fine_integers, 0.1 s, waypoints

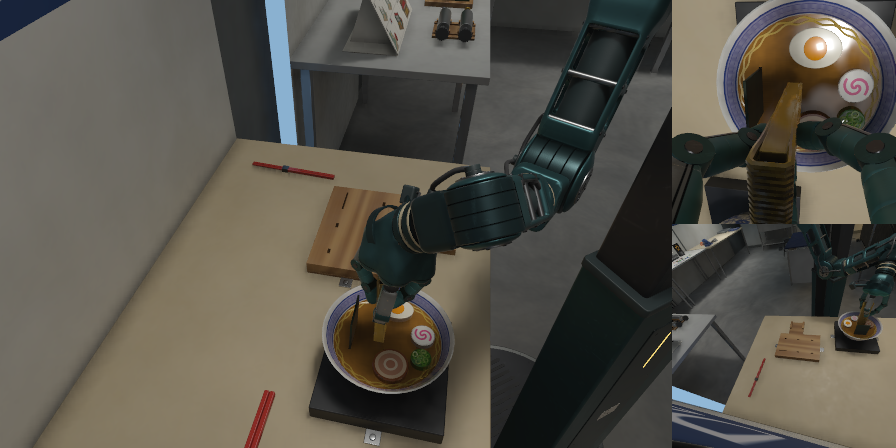R -2 411 194, 11 10 -99, -92 -37 -14, 13, tips 0 -14 152, 15 8 152, -11 6 151. Base. Camera -349 635 729, 66 -30 -69, -43 -90 -2
-160,41128,19373,-24855,16794,-564,1266,0,-1409,15173,1456,841,15160,-1125,649,15133,0,0,0

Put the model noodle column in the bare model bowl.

-117,41101,19102,-24793,16751,-455,0,0,153,14377,-531,-252,13966,683,-376,13991,-7,-2,-3
